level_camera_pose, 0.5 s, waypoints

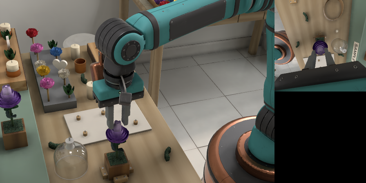R -19 657 772, 0 100 0, -91 0 -42, 28. Camera 835, 3 59 81, 100 -5 0
R495664443500600500409500458028

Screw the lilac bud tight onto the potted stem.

R495664443500600500508500400028
